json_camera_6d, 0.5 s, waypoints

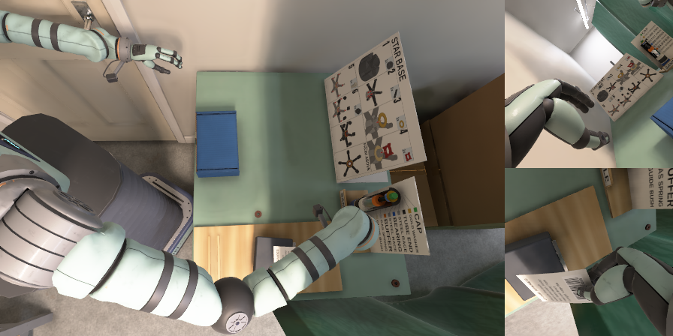R 147 243 707, -69 60 41, 65 25 72, 0, tips 12 34 104, 17 40 105, 4 44 104. L -237 -297 807, 62 23 75, -78 16 60, 43, tips 12 -11 104, 18 -67 106, 4 -67 105. Base. Camera 930, 7 -27 -96
{"right": {"position": [0.147, 0.243, 0.707], "rotation": [-0.328, -0.763, 0.557, 0.647, 0.248, 0.721], "gripper": 0.000, "thumb": [0.012, 0.034, 0.104], "index": [0.017, 0.040, 0.105], "middle": [0.004, 0.044, 0.104]}, "left": {"position": [-0.237, -0.297, 0.807], "rotation": [-0.016, 0.961, -0.278, -0.784, 0.160, 0.599], "gripper": 0.043, "thumb": [0.012, -0.011, 0.104], "index": [0.018, -0.067, 0.106], "middle": [0.004, -0.067, 0.105]}, "base": [0.000, 0.000, 0.000]}

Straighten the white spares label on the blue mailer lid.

{"right": {"position": [0.148, 0.235, 0.709], "rotation": [-0.331, -0.762, 0.556, 0.644, 0.248, 0.724], "gripper": 0.000, "thumb": [0.016, 0.053, 0.096], "index": [0.016, 0.027, 0.099], "middle": [0.004, 0.038, 0.102]}, "left": {"position": [-0.237, -0.297, 0.808], "rotation": [-0.016, 0.961, -0.278, -0.784, 0.160, 0.600], "gripper": 0.043, "thumb": [0.012, -0.011, 0.105], "index": [0.018, -0.067, 0.105], "middle": [0.004, -0.067, 0.105]}, "base": [-0.001, -0.001, -0.005]}
